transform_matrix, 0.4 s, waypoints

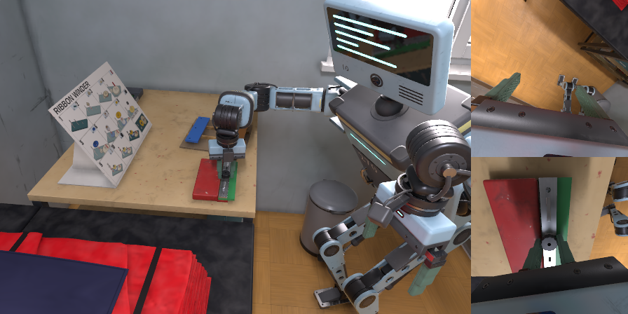R 565 -168 36, 1 0 -100, -99 14 -1, 29. L 442 402 256, 0 0 -100, 0 -100 0, 110. Base. Camera 819 681 698, -26 -79 -56, -96 29 4
right matrix: -0.145 -0.989 0.005 0.565 -0.989 0.145 0.000 -0.168 -0.001 -0.005 -1.000 0.036; gripper: 0.029
left matrix: 1.000 0.001 0.002 0.442 0.001 -1.000 0.000 0.402 0.002 0.000 -1.000 0.256; gripper: 0.110
base: 0.000 0.000 0.000

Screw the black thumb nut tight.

right matrix: -0.264 -0.964 -0.004 0.565 -0.965 0.264 0.000 -0.170 0.001 0.003 -1.000 0.027; gripper: 0.000
left matrix: 1.000 0.001 0.001 0.443 0.001 -1.000 0.000 0.402 0.001 0.000 -1.000 0.256
